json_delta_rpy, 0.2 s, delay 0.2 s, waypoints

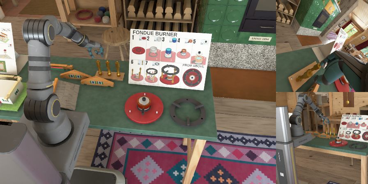R 537 -42 155, 3 -1 -100, 34 -94 2, 23, tips 12 15 104, 13 63 106, 6 37 62. Base. Camera -402 -422 936, 66 12 -74, 14 -99 -3

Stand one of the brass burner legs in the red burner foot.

{"arm": {"position": {"x": 5.3, "y": 5.8, "z": -8.0}, "rotation": {"roll": 0.6, "pitch": 1.9, "yaw": 4.5}, "thumb": {"thumb_x": 0.1, "thumb_y": -0.3, "thumb_z": 0.0}, "index": {"index_x": -0.8, "index_y": -0.1, "index_z": 0.0}, "middle": {"middle_x": 0.0, "middle_y": 0.0, "middle_z": 0.1}}, "base": {"forward": 0.6, "left": 0.1, "turn_left": 0.0}}
